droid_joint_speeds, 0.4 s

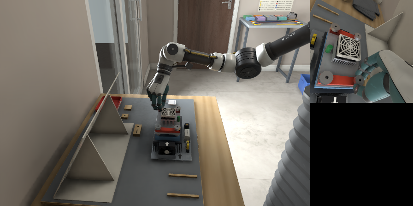R joints 34 32 67 59 -86 -59, 535 -404 953, -1 0 -100, 65 76 -1, 15, tips 16 32 124, 23 62 125, 6 62 125, -10 41 57, -22 41 52. Torso joints 454. Base. Camera 703 396 1466, -15 -84 -52, -98 19 -2

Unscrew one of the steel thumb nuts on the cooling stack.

[0.08, -0.02, -0.13, 0.02, -0.08, -0.19, 1.00, -0.003, 0.001, -0.003, 0.000, 0.000, 0.000, 0.000, 0.000, 0.000, 0.001, 0.004, -0.002, 0.000, 0.000, 0.000, 0.000, 0.000, 0.000, 0.000]
